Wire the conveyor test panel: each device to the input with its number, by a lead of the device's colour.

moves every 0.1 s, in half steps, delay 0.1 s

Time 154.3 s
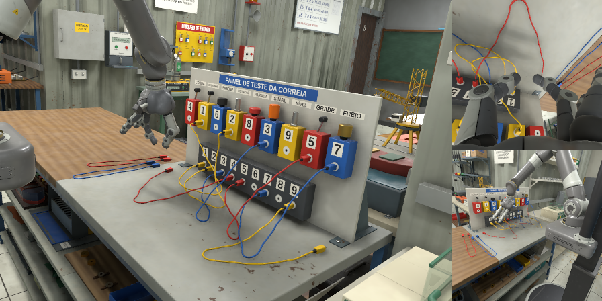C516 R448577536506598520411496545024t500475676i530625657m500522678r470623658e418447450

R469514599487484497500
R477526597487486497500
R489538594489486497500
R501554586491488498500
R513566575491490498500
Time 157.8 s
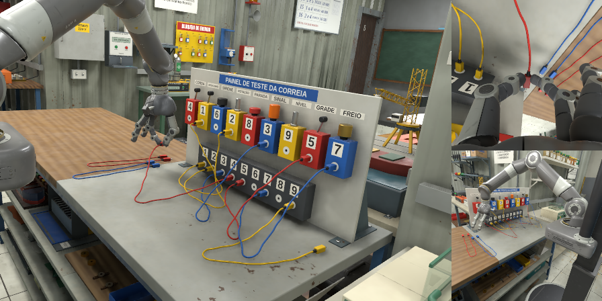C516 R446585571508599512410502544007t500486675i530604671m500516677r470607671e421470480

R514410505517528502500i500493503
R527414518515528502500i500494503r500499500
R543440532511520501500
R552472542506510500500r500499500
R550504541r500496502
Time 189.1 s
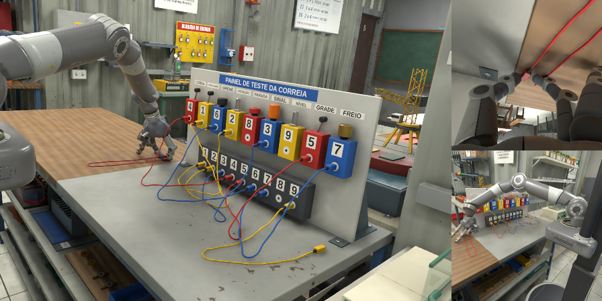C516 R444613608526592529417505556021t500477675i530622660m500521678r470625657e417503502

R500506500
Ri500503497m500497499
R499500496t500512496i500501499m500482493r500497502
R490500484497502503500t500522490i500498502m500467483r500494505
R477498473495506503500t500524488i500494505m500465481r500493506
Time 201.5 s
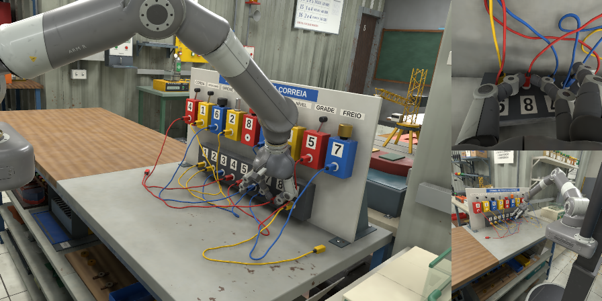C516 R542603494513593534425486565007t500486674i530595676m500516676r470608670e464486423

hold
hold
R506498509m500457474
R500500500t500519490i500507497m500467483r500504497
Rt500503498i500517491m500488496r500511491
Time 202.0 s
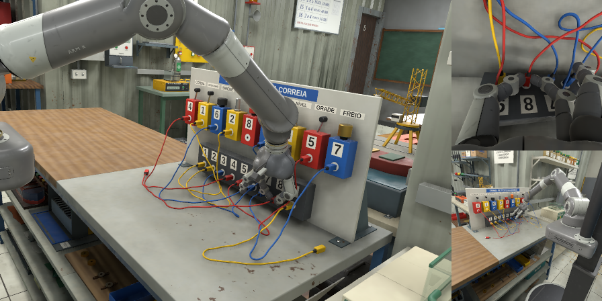C516 R541603494513593535425486565007t500486674i530595676m500516676r470608670e464486422

Rt500492501i500522487m500504501r500511491
R504500501t500490502m500507502r500511491
R506500499t500491502i500514489m500507502r500509493
R501498496t500493501
R496496493t500494501m500501500
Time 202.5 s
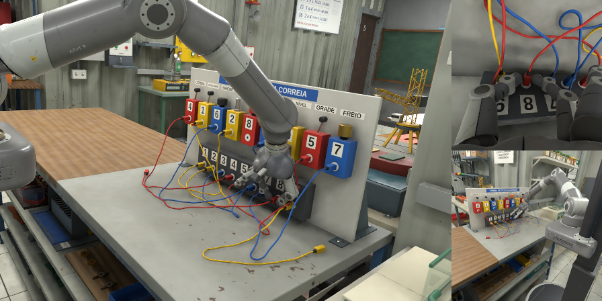C516 R542603494514592536425487565022t500477675i530621660m500522678r470624658e464485422

R480494480
R463488462t500497501
R447474445
R435464438t500502500
R432458435
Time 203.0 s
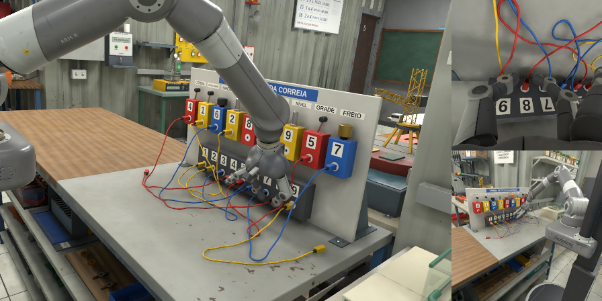C516 R534600486514592536425487565026t500473676i530624657m500522678r470625657e460477415

R436454434499500502500
R451452428497502503500t500502500
R465456418495502503500
R483462409493502504500
R500468405493504504500
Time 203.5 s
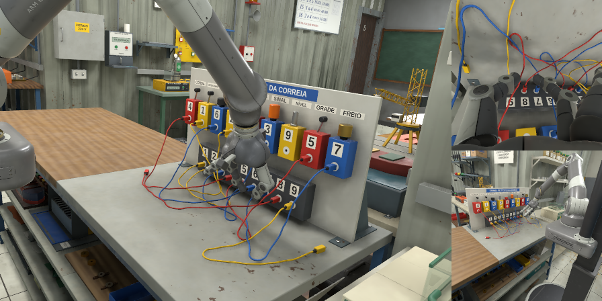C516 R519587464515593533426488566024t500476676i530624657m500522678r470625657e442459400

R516474403491504504500
R525480403491504504500
R533484405491504504500
R538486406491504504500
R542490407488504503500
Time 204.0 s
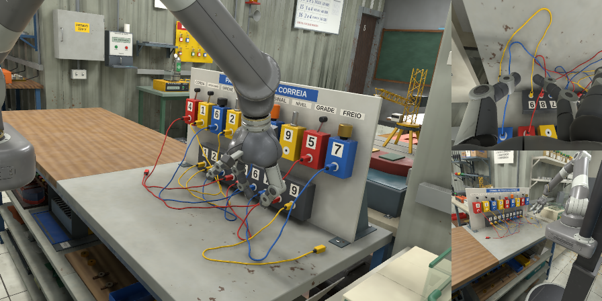C516 R524580436513596525429491570023t500476676i530624657m500522678r470625657e439458392

R545496410488506503500
R555504418488506503500
R566514425488504503500
R573530448488504503500
R580544473490506501500
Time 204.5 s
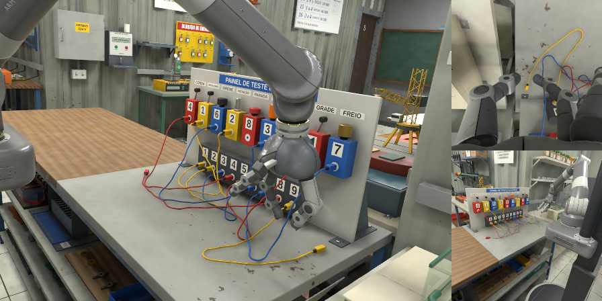C516 R539582413510598514432496573023t500476676i530624657m500522678r470625657e448468391

R580556504490506501500
R574562531490504501500
R566562555490504501500
R555558571490504501500
R540548585492504500500
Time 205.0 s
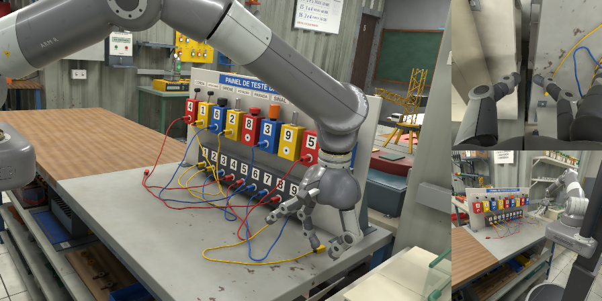C516 R559597418507600506436501577023t500476676i530624657m500522678r470625657e466491404

R526538594491504498500
R512526602493502498500
R501516601496500499500
R496508582r500499500
R492504558
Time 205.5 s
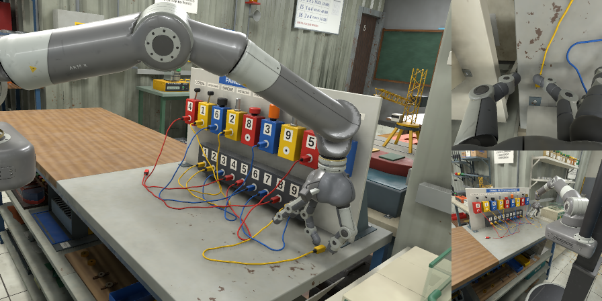C516 R564605444507600500437505578023t500476676i530624657m500522678r470625657e470501422

R495502530
R499500511r500501499
hold
Rr500501500
hold
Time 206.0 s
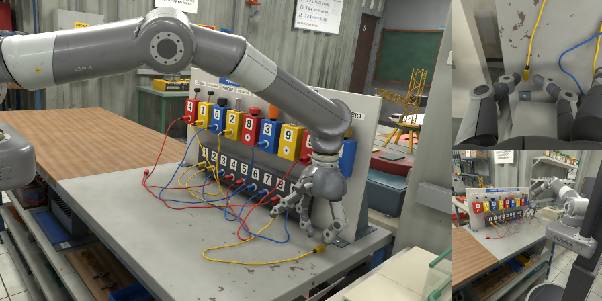C516 R564606450507600500437505578023t500476676i530624657m500522678r470625656e470501424

R500506500500494500500
R502514501500486500500
R502520501500480500500r500499501
R502522501500478498500
R502526500500482498500
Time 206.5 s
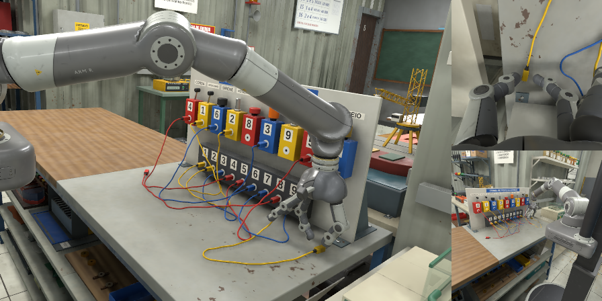C516 R564608450507600501430504571023t500476676i530624657m500522678r470625657e471503423

R502526500500488500500
R502520500
R500514498t500505500m500496500
R500510498t500506500m500495500
R500512498t500506500
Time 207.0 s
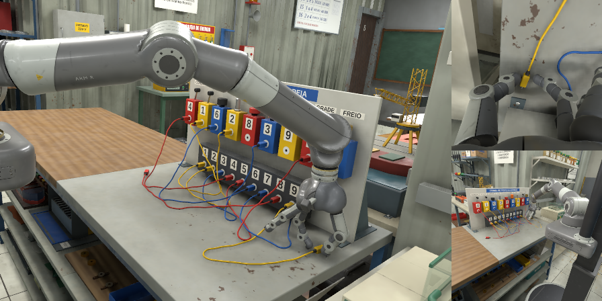C516 R564614450507600502423504564022t500477676i530624657m500522678r470625657e472507423

Rt500506500m500496501
R501512498t500506500m500496501
R500514498t500506499
R500516498t500507497i500499501m500491497
Rt500520491i500494505m500472487r500496503
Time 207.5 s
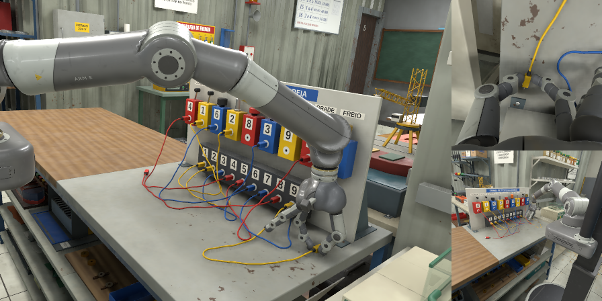C516 R564614450507600502423504564012t500483677i530624657m500518678r470625657e472508423

R499510496t500530484i500493506m500456475r500493506
R492488492498500500500t500532482i500492506m500453471r500493506
R480460485i500492506r500492506
R465432470i500492506r500492506
R455428462502500500500i500492505r500492506
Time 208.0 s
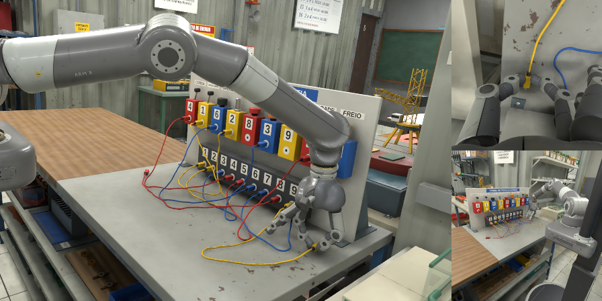C516 R561609447507600501423505564007t500486675i530614665m500516677r470615665e469496419

R468456473i500492505r500492505
R487486491i500492505
Ri500492505
Ri500492504r500495503
Rr500494503
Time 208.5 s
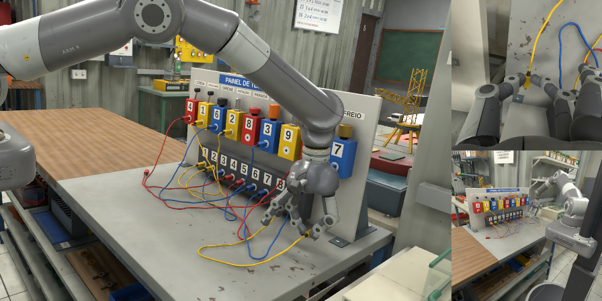C516 R556601443507600502423504564007t500486675i530602673m500516677r470605671e466489415

R495496497
R470474481504500501500i500497501r500496502
R442448465509500502500i500497501r500496502
R427428471513502501500
R425426496513502501500
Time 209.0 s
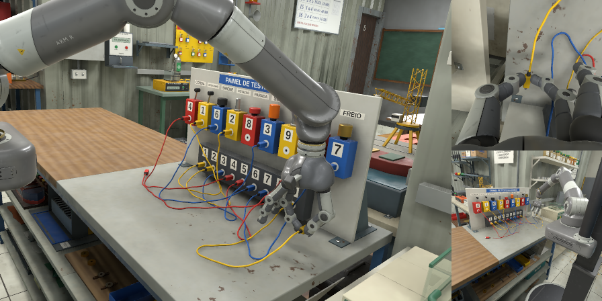C516 R547593438507600506424501564007t500486675i530595676m500516677r470597675e457475407

R429426520513500503500
R434424531515500502500
R438424539515500502500
R442426548516500504500
R449432560516500504500
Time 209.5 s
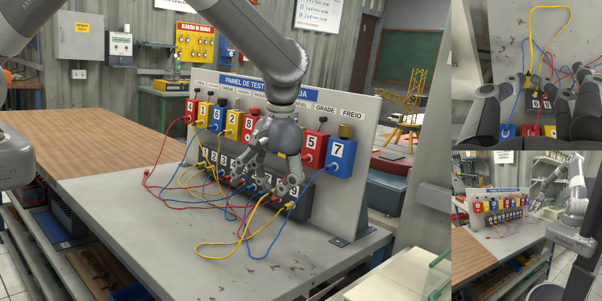C516 R529572445507598519424493565007t500486675i530595676m500516677r470596676e440457402

R459438572515500502500
R478454584515500502500
R501474595515500502500
R525498597513500503500
R542512592511502501500
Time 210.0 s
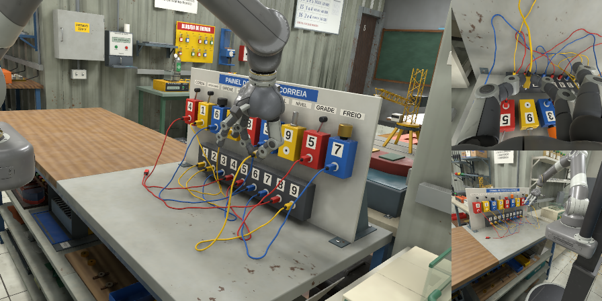C516 R523560468506594532425483563007t500486675i530595676m500516677r470596676e440455406

R553524586508500500500
R557528578506500500500
R548528560
R537522540
R521512517
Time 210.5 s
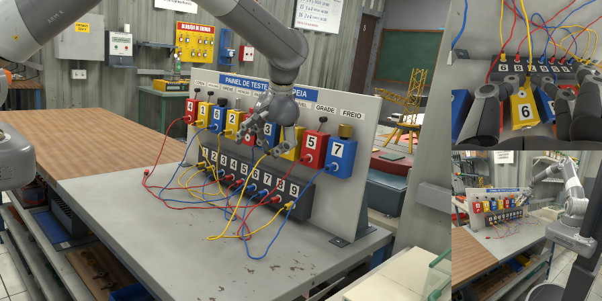C516 R536567489504593537425478563007t500486675i530594676m500516677r470596676e454469416

R507502504
hold
hold
hold
hold
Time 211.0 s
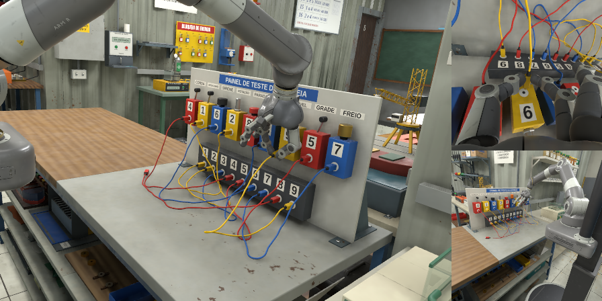C516 R538567490505593537425479563007t500486675i530595676m500516677r470596676e455470417

hold
R505500503500502500500
R510500506500504500500
R510500508
R508500506
R510500506
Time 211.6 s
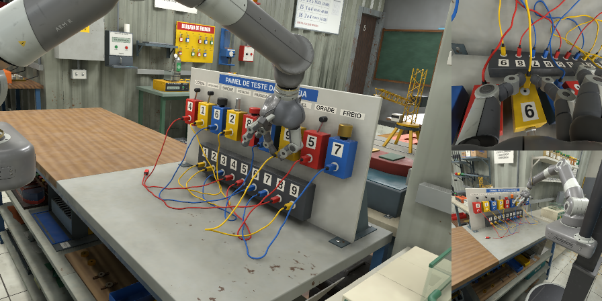C516 R540567491505593537426479564007t500486675i530595676m500516677r470596676e456472418

R510498508
R508496506
R508492506
R508490506
R510490506
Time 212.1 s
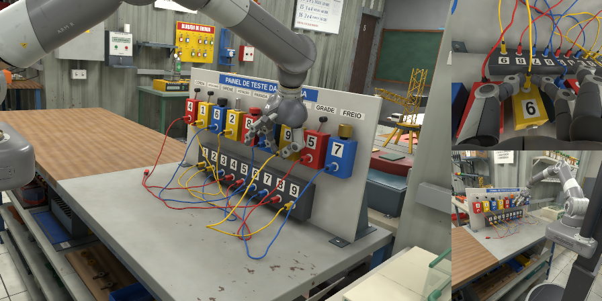C516 R541567492505593537426478564007t500487675i530595676m500517677r470596676e456473420

R510492506
R508494508
hold
hold
R508494508
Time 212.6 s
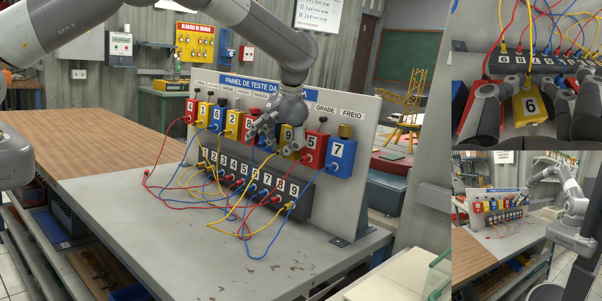C516 R542566492505593537426478564007t500487675i530595676m500517677r470596676e457473420

R511492510
R517492516
R520494522
R513500519502500500500
R511500518
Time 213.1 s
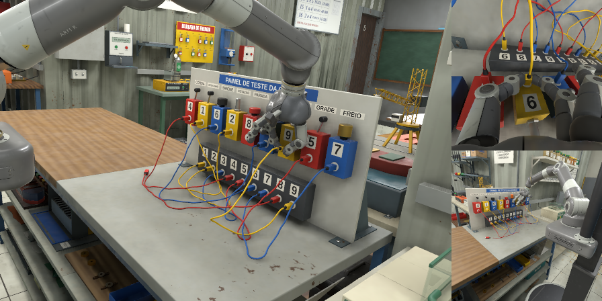C516 R544565493505593537425479562007t500487675i530595676m500517677r470597676e458475421

hold
hold
hold
hold
hold
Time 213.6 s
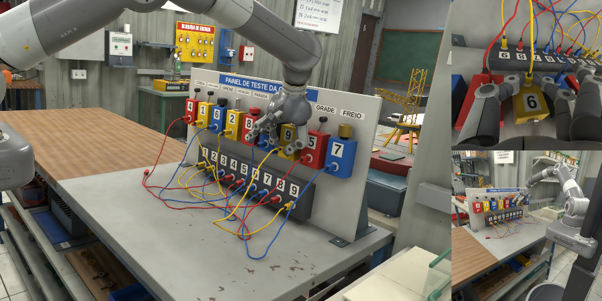C516 R544565494504593538424479561007t500487675i530595676m500517677r470597676e458475421

Rt500529484m500456474
R504500507t500514493m500477490
R500500502t500499500m500499500r500501500
R500500502t500498500m500501500r500501500
Rt500498500m500502500r500500499
R502500501t500498500r500500499
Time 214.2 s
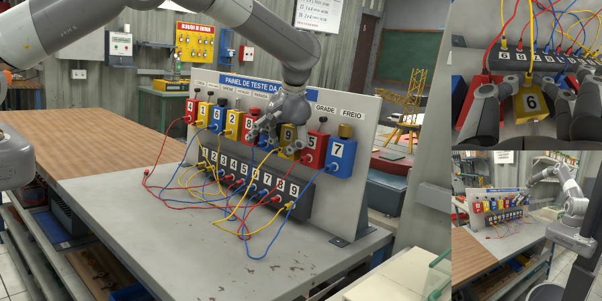C516 R543565493505592538425479562012t500484675i530595676m500519678r470597676e458474420

R502498501m500501499
Rr500499501
R500496500500506502500m500500499
R495498495505508503500m500498500
R487500491509512504500
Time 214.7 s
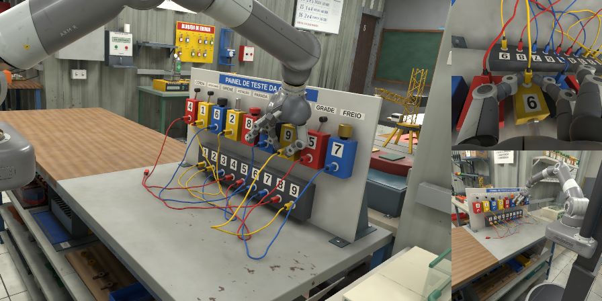C516 R543565493505592538426478563014t500482675i530595676m500520677r470597676e457473419

R482502488514516505500
R481506488517516504500
R481510490516514504500
R483510492511510503500t500499500i500530481m500499501r500528481
R489506499m500498501
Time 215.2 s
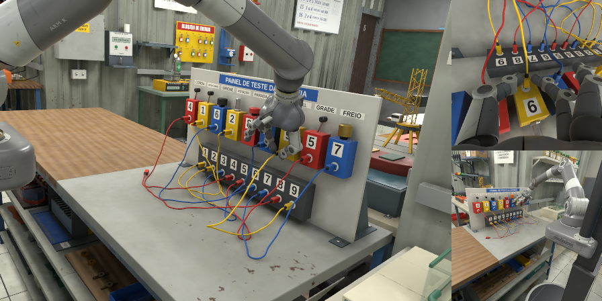C516 R539566491507587548435468568013t500482675i530594676m500518677r470596676e454470411

R497500503502500501500m500497501r500522484
R503500503m500496500
R504500501m500495500
Rm500495500
R500498502m500499500
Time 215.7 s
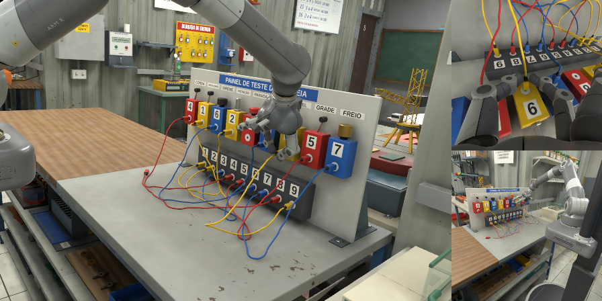C516 R538567491507586550436465569009t500481676i530624657m500514678r470624657e454470409

R503500505t500509497i500497502m500487494r500497503
R506502509t500516494i500493506m500478489r500493506
R509500512t500519492i500492506m500474486r500493506
R513500517t500521490i500492506m500471484r500492506
R516500523t500523489i500492506m500467481r500492506
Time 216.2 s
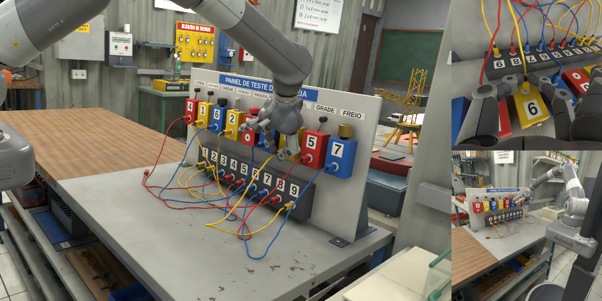C516 R539567491507586550437465569005t500483675i530617663m500511677r470618662e455472411

R519500524t500526487i500492505m500462477r500492506
R519498524t500528485i500492505m500458473r500492505
R519498526t500530484i500492505m500457471r500492505
Ri500492505r500492505
Rt500529484i500492505r500492505
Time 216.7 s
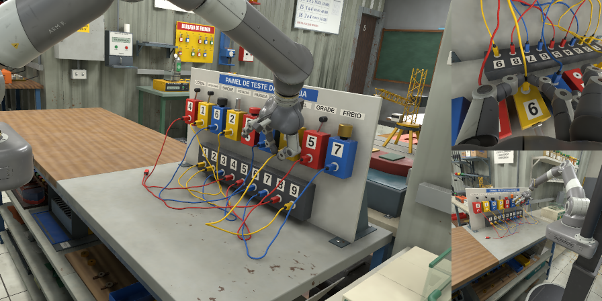C516 R539567492506587550437465569004t500484674i530605671m500511676r470606671e456472412

Ri500492504
hold
hold
R522498529
R525496533
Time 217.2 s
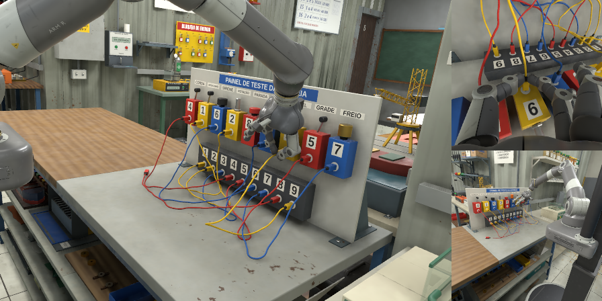C516 R539567492506587549437465569004t500484674i530596676m500511676r470599675e456472412

hold
R522502531
hold
hold
hold
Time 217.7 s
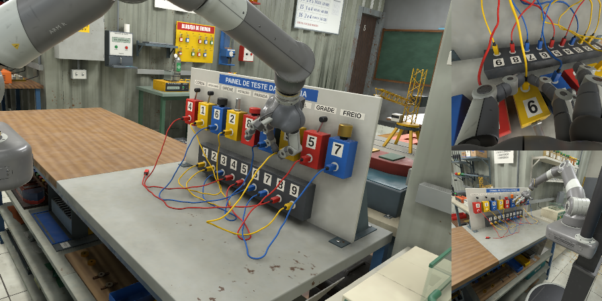C516 R540567492506587549437465569004t500484674i530596676m500511676r470599675e456473413

R510502516t500515493i500499500m500476488
R501502504t500500501i500501500m500499500
R500502502t500499500i500501500m500501500
Rt500498500m500502500
R503502503t500497500i500499500m500503500
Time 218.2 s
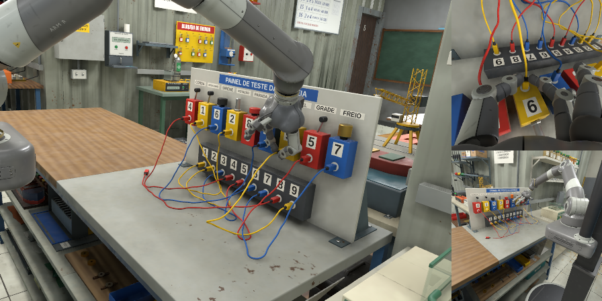C516 R540566492507586550436465569008t500482675i530597676m500513677r470599675e455471411

Rt500497500m500503500
R500498500t500497500m500503500
R495494495t500498499
R481482484t500500499m500501500
R464466474t500500501i500512494m500503500r500511494
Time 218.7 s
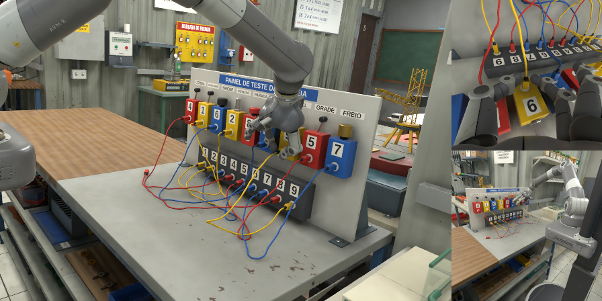C516 R538565491507586550436465569015t500478674i530596676m500517677r470599675e453469409

R439456470t500499501i500520489m500504500r500518488
R417454474498498500500t500498501i500520488m500504501r500516489
R403462485496492499500t500498501i500514490
R396472498495488497500i500509492r500507495
R395482510493484498500i500507494r500506495
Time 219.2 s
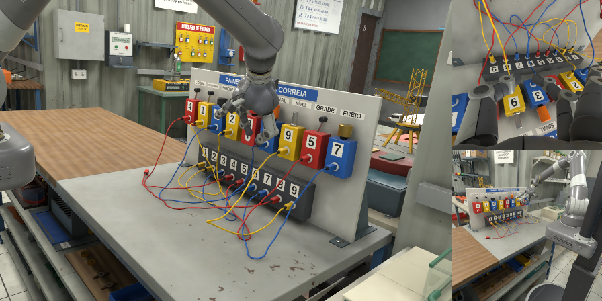C516 R515554485507587549432468567021t500477675i530620661m500521678r470615665e435452404

R396488520493482498500r500505496
R399494532493480498500r500507494
R400500538491478496500
R404504545490476494500
R406506551491476496500r500502498
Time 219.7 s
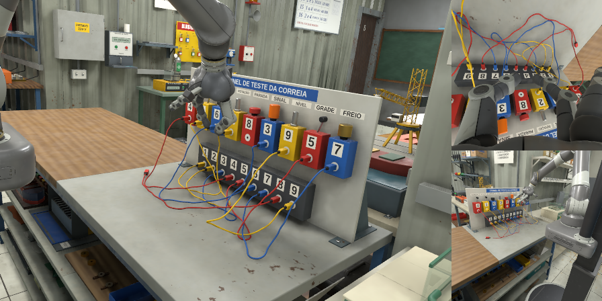C516 R487553494503590543419477554022t500476676i530624657m500521678r470624658e420442409

R409510554491474496500
R412512558490474494500
R412514560490474494500r500502498
R413514562490474492500
R415516563490472492500
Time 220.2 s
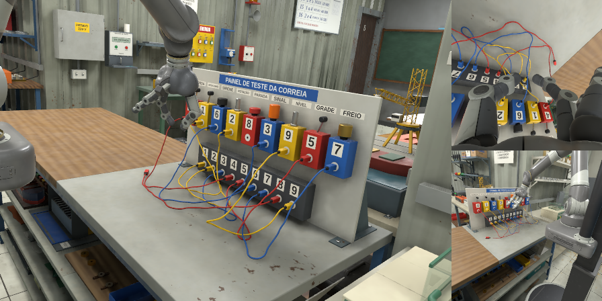C516 R464556508499594535408486536022t500476676i530624657m500521678r470623659e415439417

R417516564488472495500
R420518566488474495500
R420520568490474492500
R420522568490474492500
R421526570490474494500
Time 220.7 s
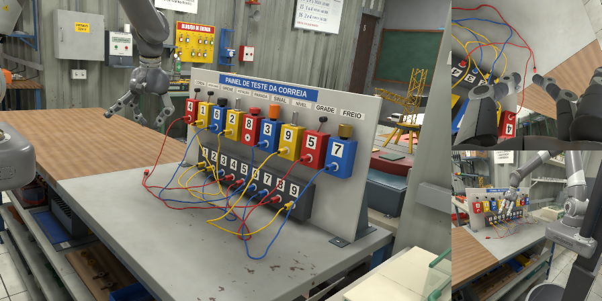C516 R439562529498597523401496510022t500476676i530624657m500521678r470623659e416441434

R425530571492474494500
R429534570492476494500
R433540571492476494500
R442550573492478494500
R460564570492480494500
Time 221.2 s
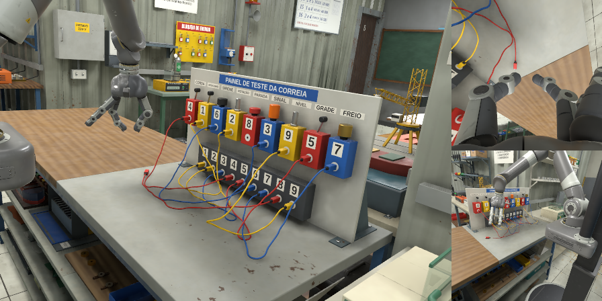C516 R420573549500599514401501486022t500476676i530624657m500521678r470623659e420451456

R478574566492480494500
R504584555495482495500
R527588543497484497500
R549586529497486497500
R562578517497492497500
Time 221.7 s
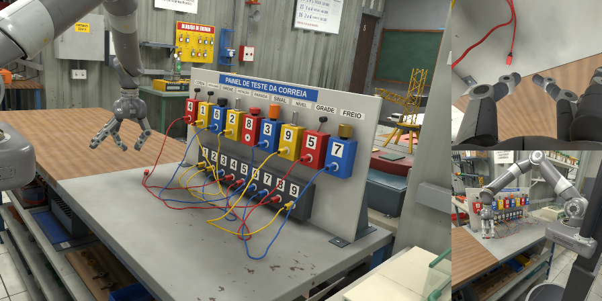C516 R423597563502600507405504469022t500476676i530624657m500521678r470623659e426471477

R559558506500496498500
R550534495
R529514493
hold
R500500500
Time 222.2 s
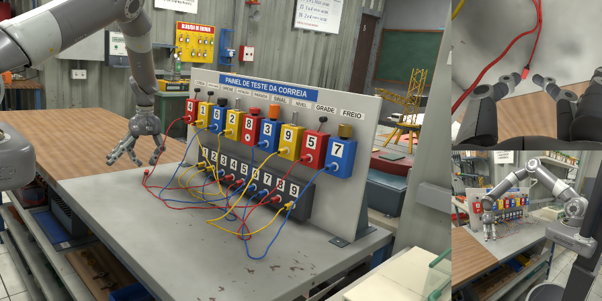C516 R433606563503600506406505468022t500476676i530624657m500521678r470623659e431478479

hold
R502502500
R504514499500502500500
R502528500500504500500
R500534500
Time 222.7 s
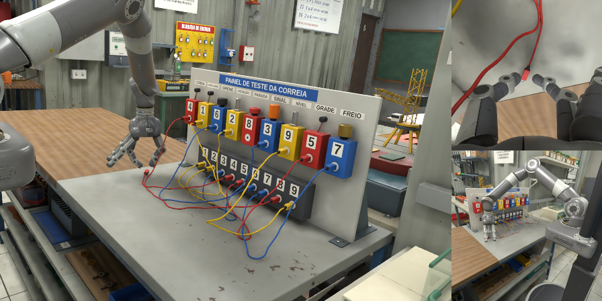C516 R434609563503600506405505469022t500476676i530624657m500521678r470623659e432479480

R500530500
R500522500
R500514502t500504500m500496500r500502498
R500510500t500505500
R500510500
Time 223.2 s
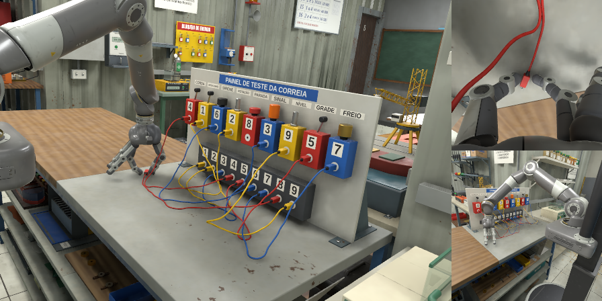C516 R433614563503600506405505469017t500479676i530624657m500519677r470622659e432482482

R502512500t500505500m500497501
Rt500505500m500497501
R504512501502502500500t500505500
R504514501t500505498m500493498r500502498
R504514499t500516492i500497503m500474488r500499500
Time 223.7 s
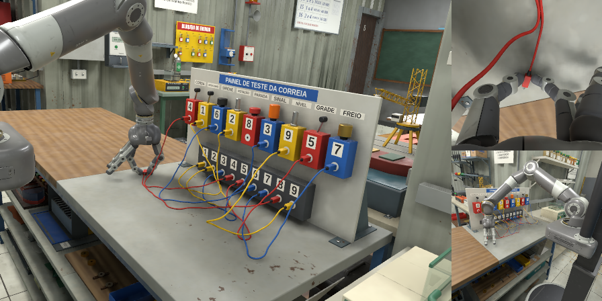C516 R433614563503600507405505470012t500483676i530624657m500518677r470622660e432482482

R502508500t500527485i500493506m500459476r500496503
R490486494t500529484i500491508m500456473r500494505
R480458487t500529484i500490507r500495504
R468428473i500493505r500496503
R459416461500504502500i500493505r500496503
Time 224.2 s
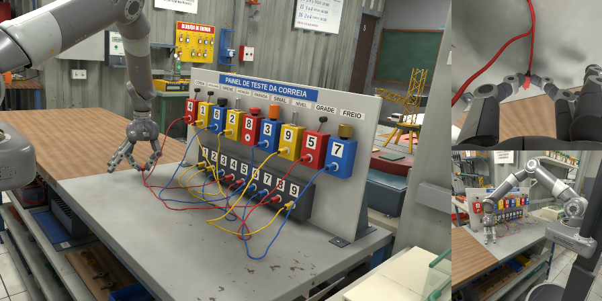C516 R429606560503600507405505470007t500485674i530612667m500516676r470612668e430474478

R456422447502510501500i500492505
R459430438503516503500
R481434426505518505500
R511438421506520507500i500496502r500499501
R537444420506524507500
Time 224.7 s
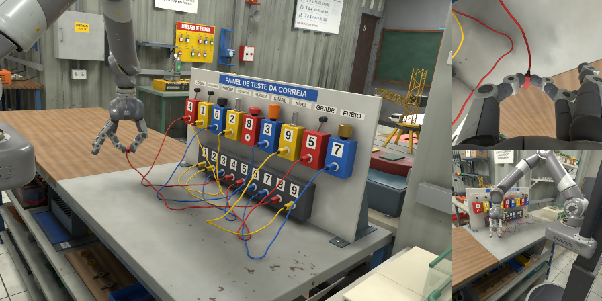C516 R423586542502599512401504485007t500485674i530603673m500516676r470609670e422453458

R555450424506526507500i500496502
R562454426508526506500
R569456431508528508500i500497501
R574458434508530508500
R577460437508530506500i500497501r500499500
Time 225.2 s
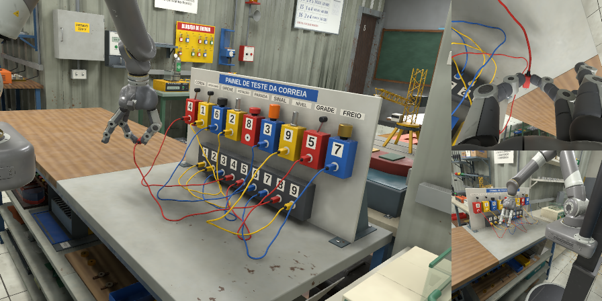C516 R440573522500598521401498512007t500485674i530598675m500516676r470608670e419443435

R577464439508528506500i500497501
R580464442508528506500r500498501
R586466447510530506500r500495503
R588470455510528506500e511502456
R594474466508526506500e527510466
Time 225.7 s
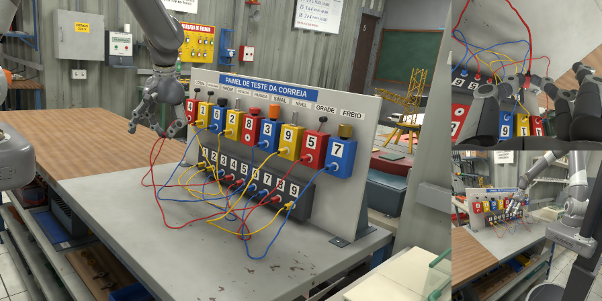C516 R463563507501596529408490538007t500485674i530595676m500516676r470603673e417440420

R600480479508526506500
R601490501507526504500
R600498520507524504500m500456473r500498501
R597508533507520504500
R595516540505518503500
